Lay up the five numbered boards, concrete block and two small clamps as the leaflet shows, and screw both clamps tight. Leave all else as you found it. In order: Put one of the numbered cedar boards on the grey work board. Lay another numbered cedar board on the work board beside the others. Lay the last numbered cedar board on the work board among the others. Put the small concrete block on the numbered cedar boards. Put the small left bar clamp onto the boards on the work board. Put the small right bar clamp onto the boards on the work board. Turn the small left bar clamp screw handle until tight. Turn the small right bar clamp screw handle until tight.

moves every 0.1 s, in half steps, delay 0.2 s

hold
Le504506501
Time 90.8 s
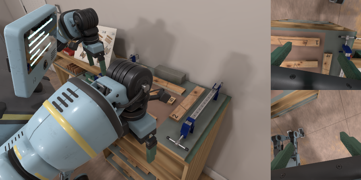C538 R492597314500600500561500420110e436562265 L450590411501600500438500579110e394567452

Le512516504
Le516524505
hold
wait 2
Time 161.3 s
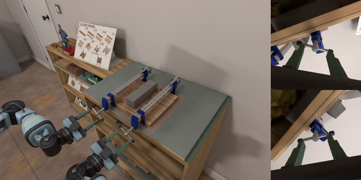C538 R477641354567500574428476565053e490621258 L438641388567500574428476565053e339639391

R518502521430500420500e482426527 L518500521430500420500e499554479
R520500523482500479500 L520500523482500479500e505508496
R517500519542500549500 L517500518543500546500e509458514
R512500511571500583500 L514498510574502580500e511432519
R506500504577500590500 L506502506579500589500e510428518
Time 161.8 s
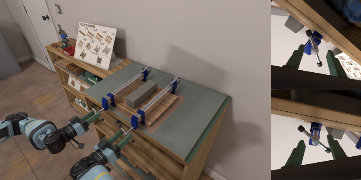C538 R482641359567499574428520566053e488613262 L443640393567499574427519566053e339646389

R503500501579500589500 L501502502579500589500e513428514
R503498501579500589500 L500500500579500589500
R502498499579500587500e496572482 L502502499579500589500e516428505
R502498499579500587500 L502502499579500589500
R502500499579500589500e487568487 L500500500579500589500e522424497
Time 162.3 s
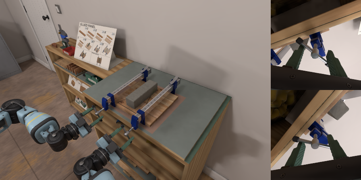C538 R482641360567500574455421541053e489633256 L443641394568499574456420540053e342626393

R500502500579500589500 L500502500579500587500e526422491
R500500500579500587500 L500500500579500587500
R500500500579500587500e474570492 L499500498579500587500e531424481
R500500500579500587500 L499502498579500587500
R500498500579500589500e465568495 L501502497579500587500e539420465
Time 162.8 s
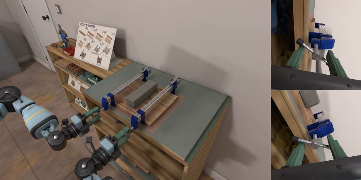C538 R483641360567500574526406476053e484652253 L443641394568500574526407475053e349606390

R499498498579500589500 L501502497579500587500
R499498498572500581500e459560497 L499500498572500581500
R496500493520500523500 L494502494521500524500e500502500
R487498487461500454500 L489500487460500457500e464558538
R482502485430500420500 L483500487426498422500e456580543
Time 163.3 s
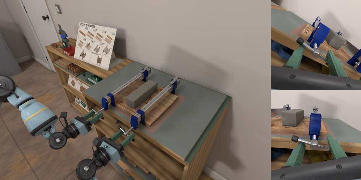C538 R482641360567500574573480434053e476666253 L443640393568499574572481434053e356591383

R483500481421500413500 L483496482421498411500e458580538
R485500482421500411500e536432500 L484498484421500411500e463580528
R488502489421500411500e528432503 L488500489421500411500e467580520
R492498494421500411500e524428509 L492496494421498411500e471578514
R496504495421500413500e521432512 L494500496421500413500e475580507
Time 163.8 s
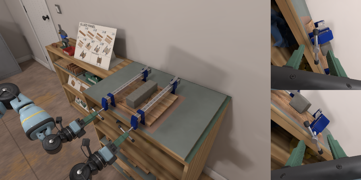C538 R478641355567499574526407475053e486650252 L439640389567500574527407475053e345613392

R497500499421500413500 L497500499423500410500e478576503
R498500501421500411500 L500500500423500412500
R498500501421500411500e508428516 L500498500421500413500e483574493
R500502500423500412500 L500498500421500411500e485572488
R501500502423500412500 L501500502421500411500e487568486
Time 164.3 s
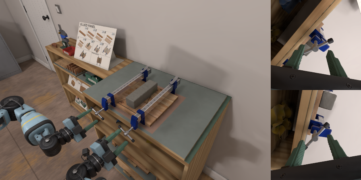C538 R477641354567500574443435551053e490631255 L438641388567500574445434551053e340634392

R501500504421500413500 L502502506421500413500
R508500512421500411500e488422527 L508500512421500413500e494568477
R518502521426500415500e483424529 L518500521427500417500e500558477
R521500524476502472500 L520500523475500471500e506514494
R517500519537500545500 L519500517538500542500e509462514
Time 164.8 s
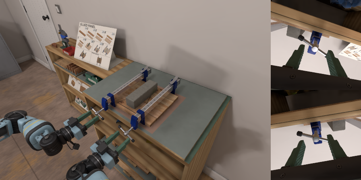C538 R479641356567499574429529564053e488610262 L440641390567500574429528565053e337652387

R512500511570500581500 L514498510574500580500e510430524
R508498506577500588500 L506500506579500587500e510428522
R505498502579500589500 L501500504579500589500e510430518
R504498501579500589500 L501500502579500589500e511428513
R502498499579500589500 L500502500579500589500
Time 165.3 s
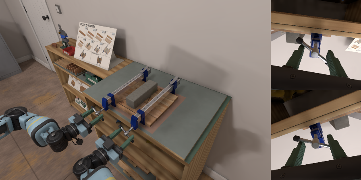C538 R482641360567500574433457561053e490626258 L443640394567499574434456560053e340637392

R502500499579500589500e491570486 L500502500579500589500e516428505
R500500500579500589500 L502502499579500589500
R500500500579500587500e482570489 L502502499579500587500e523422494
R500500500579500587500 L501502497577500588500
R499500498579500589500e474568492 L499500498579500589500e528422484
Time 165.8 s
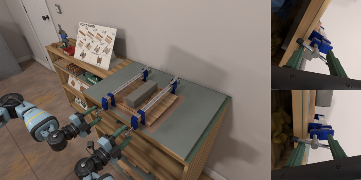C538 R483641360567500574500400500053e487645254 L443641394567499574500400499053e345617392

R499500498577500588500 L499502498579500587500
R500500500579500587500e465566495 L501502497579500587500e534422471
R500498500579500587500 L501502497579500589500
R501498497576500586500e453564499 L500500500576500586500e538422457
R501500497552500558500 L500502500550500559500
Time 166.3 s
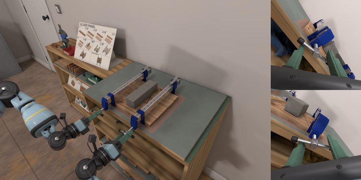C538 R482641360567500574567456439053e477664253 L443640394567499574567458439053e354596386

R500500500522500522500 L500500500520500523500
hold
hold
R500500500
hold
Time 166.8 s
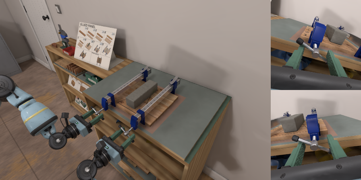C538 R483641360567499574574490433053e473670253 L443640394567499574574491433053e357590382

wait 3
R495500498467500465500e525472500 L496500495467500467500e469550534
R489500491435500429500 L490498489436500431500
R485498488424500416500e545436495 L482498489424498414500e455584541
R481500483424500414500e541432496 L483494482423498410500e464578529
R486500484423500410500e538432500 L486496484421500411500e465580522
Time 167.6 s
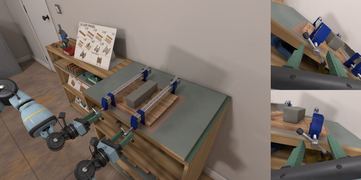C538 R480640358567500574553430452053e480661252 L441640391567500574553430452053e350603389

R490502489421500413500e531434504 L488500489421500413500e468578517
R494500494421502413500e527432510 L492500494421500413500e474578509
R494500496421500413500e521430512 L497498497423500412500e478576503
R497500499421500411500 L497500499421500411500
R498500501423500412500e512430515 L498500501421500411500e482572496
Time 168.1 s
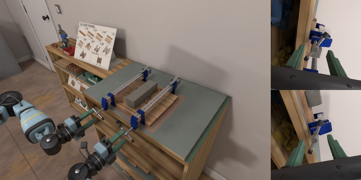C538 R478641355567500574476405521053e488642253 L439640389567500574477405521053e342624393

R498502501421500413500 L500500500421500413500
R498500501421500411500e504426518 L500498500421500413500e490570484
R501500502421500411500 L501500502421500411500e490568482
R504500505423500412500 L501500504423498410500
R511500513421500411500e488422525 L511500513421500411500e495568474
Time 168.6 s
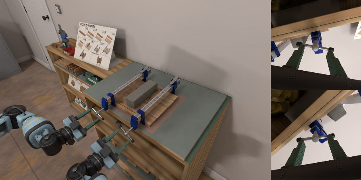C538 R478641355567500574428477565053e490623258 L439640389567500574428476565053e338644390

R518500521428500419500e483426529 L519500523428500421500e500554477
R519500523480500479500e493480511 L519500523482500479500e505508496
R517502519542500549500e507544491 L519502517543500546500e508458516
R514500510573500583500e511572482 L514498510574500580500e509428526
R508498504579500589500e507576478 L506500504579500589500e508428525
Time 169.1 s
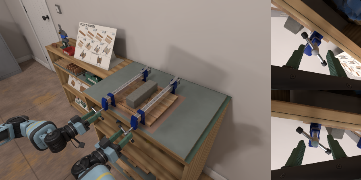C538 R483641360567500574426509567053e489615261 L443640394567500574426508567053e338650388

R501498502579500589500 L503500501579500589500
R503498501579500589500e499572484 L501500502579500589500e510428516
R502500499579500589500 L500502500579500589500
R502500499577500588500e490570484 L500502500579500589500e515426507
R502500499579500589500 L500502500579500589500
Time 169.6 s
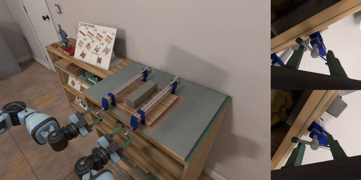C538 R483641361567500574462414534053e489635256 L444640394567499574462414533053e341631392

R500500500579500587500e482568489 L500500500579500587500e520424497
R500500500579500587500 L502500499577500588500
R500500500579500587500e472566493 L502500499579500587500e528422488
R499500498579500589500 L500502500579500589500
R500498500579500589500e463566498 L499502498579500589500e532422476
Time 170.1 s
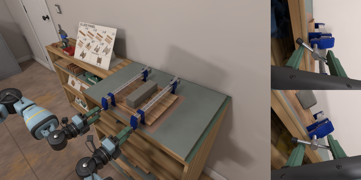C538 R483641361567500574533411469053e483654254 L444640394567500574534411469053e347611391

R500498500579500587500 L499500498579500587500
R499498498572500579500e458560500 L499500498572500579500e534428465
R493500492520500521500 L496500493518500521500
R487498486458500451500 L488498485457500454500
R481500483427500417500e547438490 L481500483425500418500e463572534
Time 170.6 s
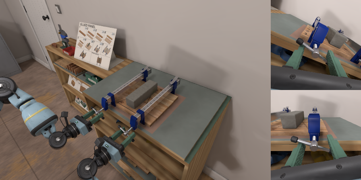C538 R482641359567500574570467436053e474668253 L443640393567500574570468436053e354595385

R481502483421500413500e547430494 L481500483421498411500e466576529
R486502484421500413500e538432500 L486498484421500411500e467578522
R490500489421500411500e533434503 L490498489421500411500e470580517
R494500494421500411500e528432507 L492498494421500411500e474578511
R496500495421500411500e523430511 L495500498421500413500e476578504
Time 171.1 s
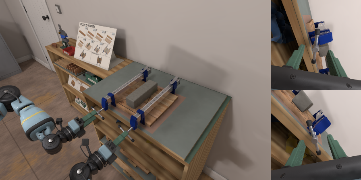C538 R478641356567499574517403484053e485651252 L439640389567500574517403484053e345615392

R497500499421500411500 L497500499421500413500
R498500501421500413500e512430515 L500500500421500413500e484574495
R500502500421502413500 L500500500421500413500
R498500501423500412500e505426520 L500498500421498411500e487568487
R499500503421500411500 L499500503421498411500
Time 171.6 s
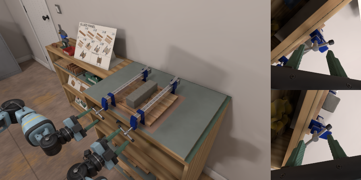C538 R478641355567500574438446556053e490632255 L439640389567501574438445557053e339636392

R502500506421500411500e495422523 L504498505423500412500e491566480
R511502513421500413500 L511502513423500412500e494562477
R520500521428500421500 L518500521430500419500e500556475
R520500523480500479500 L519502523482500479500e504512494
R515500520542500549500 L519500517542500547500e508458518
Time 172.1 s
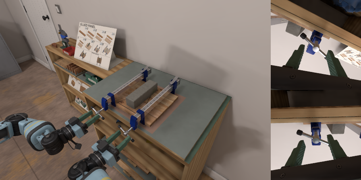C538 R481640358567500574433542561053e488611262 L442641392567500574432541561053e337654386

R512502511573500583500 L514498510572500581500e511432526
R508500506579500589500 L506500504579500589500e508428523
R505498502579500589500 L501500502579502589500
R502498499579500587500e498570482 L501500502579500587500e510428516
R501500497579500589500 L502500499579500589500
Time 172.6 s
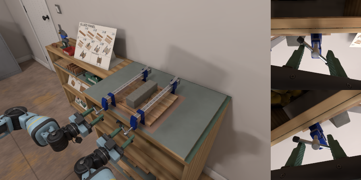C538 R483641361567500574438445556053e489628258 L444640394568500574438445556053e340639391

R502498499579500589500 L502502499579500589500e517426507
R502498499579500589500e485568488 L500502500579500589500
R500500500579500587500 L500502500579500589500
R500500500577500588500e476568491 L501500497579500587500e523426492
R500500500579500589500 L501500497579500589500
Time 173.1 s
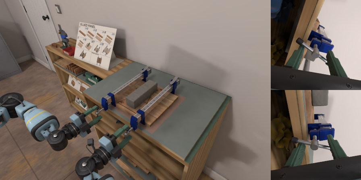C538 R483641361567500574510401491053e486647254 L444640394567500574510401490053e344619393

R499498498579500587500e466568495 L501500497579500587500e530422481
R499500498579500587500 L500502500579500587500
R499498498579500587500e458566500 L500502500579500589500e535420467
R500500500576500584500 L500500500576500584500
R500498500551500554500 L500500500549500555500
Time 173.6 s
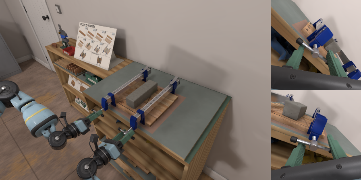C538 R483641361567500574570468436053e476666253 L444640394567500574570470436053e353598387

Re489510499 L500500500517500519500
R500498500503500503500
R500500500500500500500
R499502498496500495500 L499500498496500495500
R492500494469500466500 L496498493469500466500e484524516
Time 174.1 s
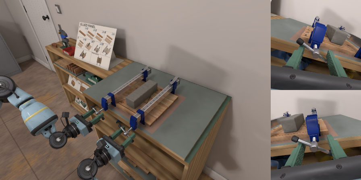C538 R483641361567500574574491433053e472671254 L444640394567500574574491433053e356592383

R486498490439500432500 L490498489439500432500e470550529
R482498485424500414500e528464497 L482500485423500417500e461572535
R481502483421500411500e545436495 L481500483421500413500e460580533
R484502484421500413500e551418499 L484498484421500413500e466582524
R492498488423500412500e539422503 L490496489421498411500e470578517
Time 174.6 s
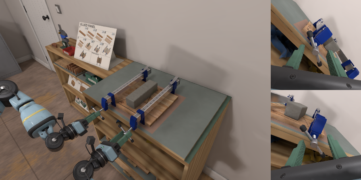C538 R479641357567500574546422458053e480660252 L441641391567500574547423457053e348606390

R492502494421500411500e528432507 L494500494421500411500e474578511
R497500497421502411500e523430511 L495500498423500412500e477576506
R497500499421502413500 L497500499421500413500
R497500499421500413500e515428514 L500498500421500411500e482574496
R498500501421500411500 L500500500421500411500
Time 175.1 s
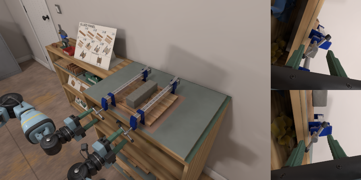C538 R478641355567499574461415535053e488641254 L439640389567500574462414535053e341628393

R500500500421500411500e508426516 L500500500421500413500e487570487
R501500502421500413500 L499500503421500413500e488566485
R502500506421500413500 L501498504423500410500e491566480
R511502513421500413500 L511500513421500413500
R518500521428500421500 L519500523428500421500e502558474
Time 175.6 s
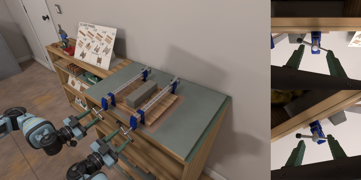C538 R478641356567500574426499567053e490620259 L439640389567500574426498567053e337647389

R520500523480500479500 L520502523482500479500e507508496
R517500519542500547500e504538494 L519500517543500546500e510456518
R512502511573500583500e509568482 L512498511574500580500e510432524
R506498506579500589500e506574481 L506500504579500589500e510428522
R503498501579500589500e502574480 L503500501579500589500
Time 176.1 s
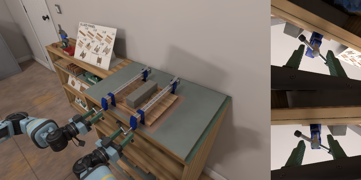C538 R482641361567500574426498567053e489620260 L444640394567499574426497567053e339646389

R504498499579500589500 L503500501579500589500
R502498499579500589500e493572486 L502500499579500589500e512428511
R502500499579500587500 L501502497577500590500
R500500500579500587500e483568489 L500502500579500589500e518424502
R500500500579500589500 L500502500579502589500
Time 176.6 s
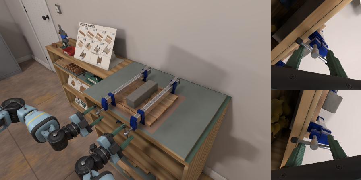C538 R483640361567500574469409528053e488640256 L444640394567500574470409527053e343627393

R500500500579500589500e474568492 L500500500579500587500e523424494
R500500500579500587500 L500500500579500587500
R500500500579500587500e466568495 L500500500579500589500e531420481
R499500498579500587500 L500500500579500587500
R499498498579500589500e455568499 L501500497579500587500e537420466
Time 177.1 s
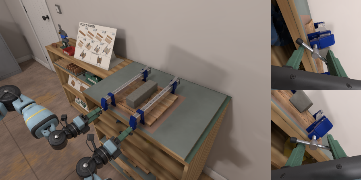C538 R483641361567500574553430452053e480659254 L444640395567500574554432451053e349606390

R499498498572500581500 L499500498572500579500
R494498494520500521500 L493498492520500523500
R485498486458500451500e531464491 L487498486457500454500e478538522
R481500483427500417500e553436488 L483502482425500418500e465568533
R483502482421500411500e548434492 L483500482421500411500e464578531
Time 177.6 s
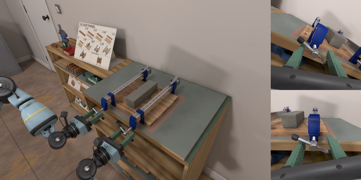C538 R481640359567500574563448442053e475667253 L442640392567500574563448442053e352597387

R486502484421500413500e541434496 L487500486421500411500e464580525
R490500489421500413500e537432502 L488498489421498413500e469580519
R494500494421500413500e530432507 L491498493421500413500e472578512
R497500497421500411500e524432509 L497498497421500411500e475576507
R497500499421500411500 L497498499421500411500
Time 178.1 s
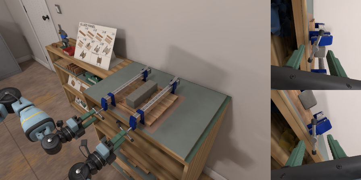C538 R478640356567500574492401507053e486649253 L439640389567500574493400507053e343618393

R497502499421500413500e515430514 L498500501421500413500e482574496
R498500501421500413500 L498500501421500413500
R500500500423500412500e508426518 L500500500423500412500e487570487
R501502502423500410500 L501502502423500412500
R502500506421500413500e497424522 L504498505421500413500e492566482
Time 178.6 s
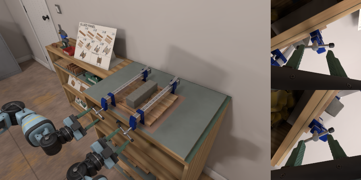C538 R478641355567499574430466563053e490630256 L439640389567500574431465563053e338639392

R509500514421500413500 L511500513421500413500e497562478
R518500521428500419500 L518500521428498419500e502556476
R520500523480500479500 L520502523481500477500e506514492
R517500519542500549500 L519500517543502546500e507460514
R512502511573500583500 L512500511575500582500e508430525
